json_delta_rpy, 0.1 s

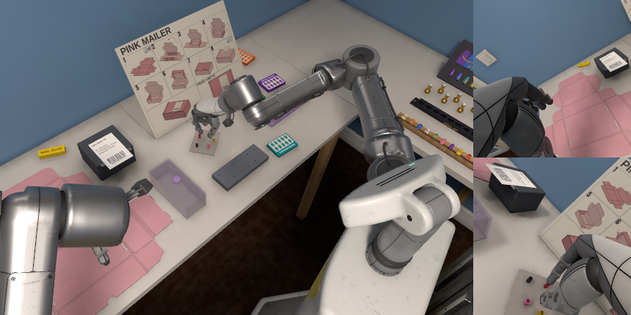R 634 -243 54, 0 0 -100, 99 15 0, 6, tips 16 35 135, 17 66 136, 7 47 80, -11 44 71. L 509 282 334, 0 0 -100, -100 0 0, 104, tips 9 10 133, 25 -112 135, 6 -113 135, -11 -113 131. Camera 143 417 977, 30 -54 -78, -82 -56 7

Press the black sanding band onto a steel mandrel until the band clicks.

{"right": {"position": {"x": 1.6, "y": 5.3, "z": -0.6}, "rotation": {"roll": 0.0, "pitch": 0.0, "yaw": -0.2}}}
